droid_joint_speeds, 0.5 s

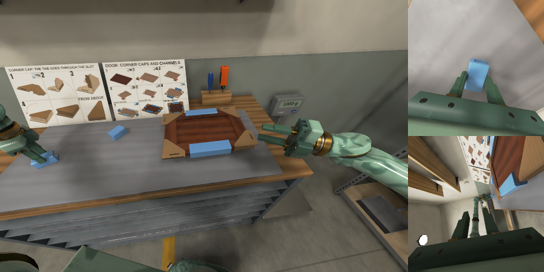R joints 63 57 -66 106 -30 46 -13, 479 -97 217, 9 100 0, -1 0 -100, 30. L joints 88 87 -95 58 125 -91 -44, 343 719 53, 0 0 -100, 65 76 0, 41. Torso joints 306. Base. Head 12 45. Camera 158 17 494, 69 15 -71, 21 -98 0

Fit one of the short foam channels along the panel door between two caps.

[0.00, 0.00, 0.00, 0.00, 0.00, 0.00, 0.00, 0.73, 0.25, 0.10, 0.31, 0.21, 0.01, -0.65, 0.47, 0.67, 0.000, 0.000, 0.000, 0.000, 0.00, 0.00]
